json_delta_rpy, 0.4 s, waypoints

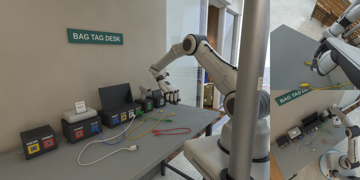R 591 18 931, 2 -8 -100, -95 -32 0, 0, tips 25 53 154, 26 80 157, 9 62 106, -14 57 94, -30 56 85. Base. Camera -342 519 1268, 95 -23 -20, -24 -97 -5

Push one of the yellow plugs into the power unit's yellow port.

{"arm": {"position": {"x": 1.2, "y": 4.8, "z": -25.0}, "rotation": {"roll": 0.0, "pitch": -0.1, "yaw": 0.1}, "grip": 0.04, "thumb": {"thumb_x": 0.0, "thumb_y": -6.0, "thumb_z": 0.0}, "index": {"index_x": -1.4, "index_y": 6.1, "index_z": 0.0}, "middle": {"middle_x": 0.3, "middle_y": -0.3, "middle_z": -0.8}, "ring": {"ring_x": -0.3, "ring_y": -0.1, "ring_z": -0.2}, "little": {"little_x": 1.2, "little_y": 0.1, "little_z": -0.3}}, "base": {"forward": -0.1, "left": 0.2, "turn_left": 0.0}}
